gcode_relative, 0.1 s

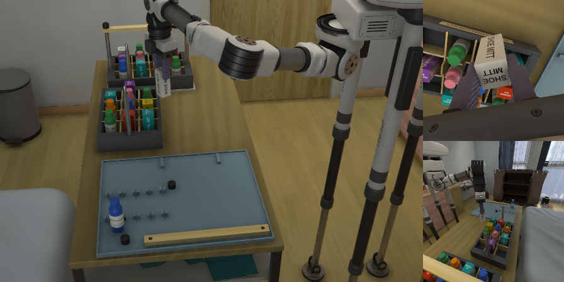R 725 -140 198, -1 0 -100, -48 88 0, 33. Base. Camera 747 1297 959, -10 -81 -58, -99 12 0

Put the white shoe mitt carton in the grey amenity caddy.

G91 G1 X5.9 Y-16.6 Z-0.1 A0.2 B0.3 C-3.8 S32.5
